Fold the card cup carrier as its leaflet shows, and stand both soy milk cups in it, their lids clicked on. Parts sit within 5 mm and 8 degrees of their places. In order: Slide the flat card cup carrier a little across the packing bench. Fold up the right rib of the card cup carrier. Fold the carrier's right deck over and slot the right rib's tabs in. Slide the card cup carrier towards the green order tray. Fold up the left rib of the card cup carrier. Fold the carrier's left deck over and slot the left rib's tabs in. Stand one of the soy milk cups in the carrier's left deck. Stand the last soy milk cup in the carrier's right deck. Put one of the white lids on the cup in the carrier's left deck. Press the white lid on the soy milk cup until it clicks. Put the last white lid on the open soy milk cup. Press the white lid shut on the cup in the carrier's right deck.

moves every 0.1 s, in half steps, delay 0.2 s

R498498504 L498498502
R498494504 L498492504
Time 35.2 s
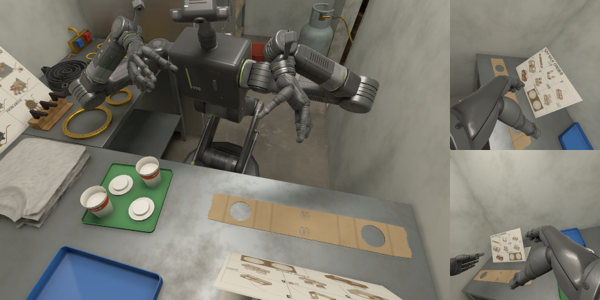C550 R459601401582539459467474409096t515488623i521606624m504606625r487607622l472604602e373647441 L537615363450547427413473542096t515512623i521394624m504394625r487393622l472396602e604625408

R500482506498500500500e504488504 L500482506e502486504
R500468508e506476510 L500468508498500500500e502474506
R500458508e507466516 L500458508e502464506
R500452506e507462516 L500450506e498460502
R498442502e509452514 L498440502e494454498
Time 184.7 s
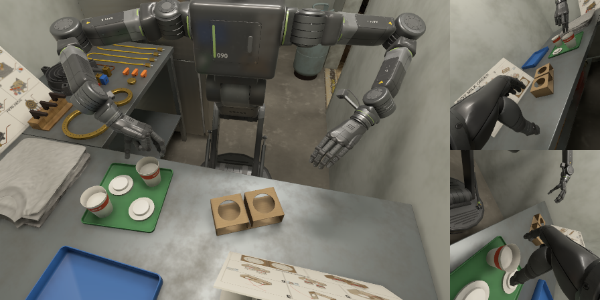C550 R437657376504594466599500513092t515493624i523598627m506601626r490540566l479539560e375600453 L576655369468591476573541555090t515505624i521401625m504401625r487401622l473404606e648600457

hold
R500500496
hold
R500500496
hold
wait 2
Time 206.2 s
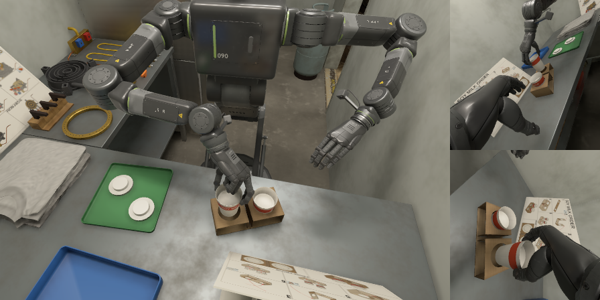C550 R505657340481592464588500453064t515507624i524584626m507588626r490543556l478542551e418609395 L576655369468591476573540555090t515505624i521401625m504401625r487401622l473404606e648600457

R498548502
R500548502
R500540500500500500500
R498530500
R498518502
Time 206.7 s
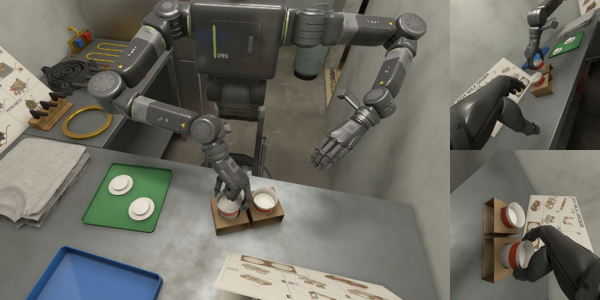C550 R505668340481592465588500453064t515507624i524584626m507588626r490543556l478542551e420616397 L576655369468591476573540555090t515505624i521401625m504401625r487401622l473404606e648600457

R498506502
R498502500
hold
hold
Rt501508500i499497500m500495499
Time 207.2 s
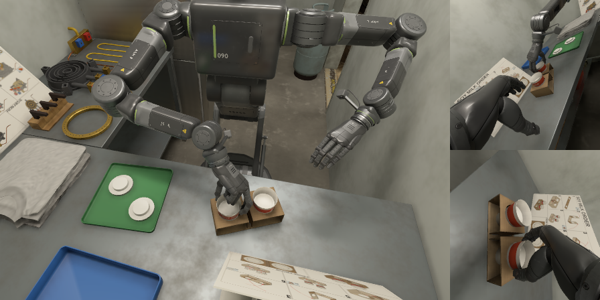C550 R505672340481592464588500453064t515507624i524584626m507588626r490543556l478542551e420618397 L576655369468591476573541555090t515505624i521401625m504401625r487401622l473404606e648600457

Rt500503500i500499500m500498500
Rt500499500i500501500m500501500
Rm500502500
Rt500499500i500502500m500502500
Rt500498500i500503500m500503500
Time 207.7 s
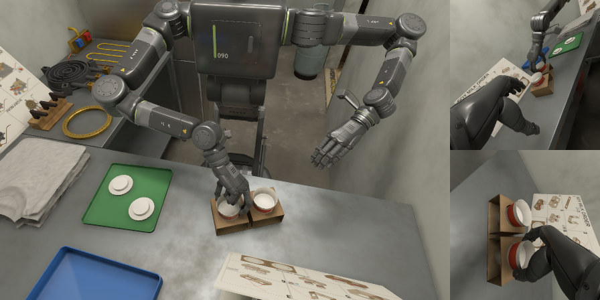C550 R505672340481592464588500453067t515505624i524585626m507589626r490543556l478542551e420618397 L576655369468591476573541555090t515505624i521401625m504401625r487401622l473404606e648600457

Rt500494500i500507500m500505500r500499501l500499501
Rt500489500i500512500m500510500r500499502l500500503
Rt500487499i500511500m500512499r500498506l500499504
Rt500492499m500508499r500499504l501497504
Rt500497500i500504500l501498504
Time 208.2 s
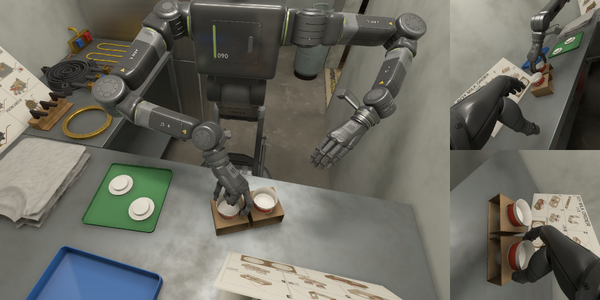C550 R505672340481592465588500453086t515496624i524597626m507598626r490542558l478542553e420618397 L576655369468591476573540555090t515505624i521401625m504401625r487401622l473404606e648600457

Rr500500502l501499503
hold
Rr500500502l500500502
Rr500500502
R498490500r500500502
